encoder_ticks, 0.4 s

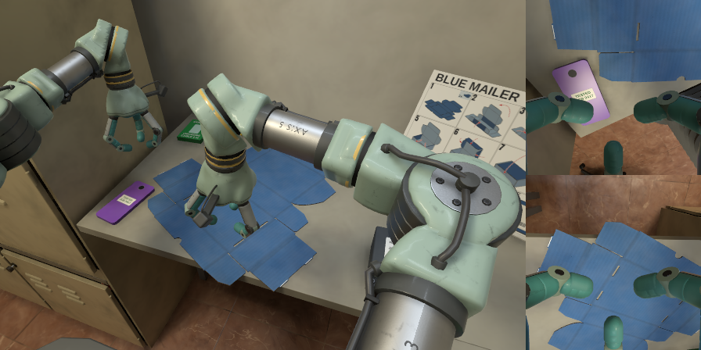R joints 104 19 -88 98 -112 105 164, 484 -9 175, 6 12 -99, 45 88 14, 40, tips 0 -28 132, 24 14 132, -24 14 132. L joints 100 22 -88 29 -136 135 -128, 640 300 173, -11 -7 -99, 6 -100 6, 40, tips 0 28 133, 24 -14 133, -24 -14 133. Torso joints 254. Base. Camera 136 -226 615, 71 29 -64, 34 -94 -5
3226,2261,1044,3160,776,3240,3910,40,0,-28,132,24,14,132,-24,14,132,3182,2294,1051,2382,499,3585,592,40,0,28,133,24,-14,133,-24,-14,133,254,0,0,2048

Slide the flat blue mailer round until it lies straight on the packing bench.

3225,2262,1043,3162,775,3237,3912,40,0,-28,133,25,14,133,-24,15,133,3180,2298,1050,2391,505,3579,602,40,0,28,133,24,-14,132,-24,-14,133,213,0,0,2048
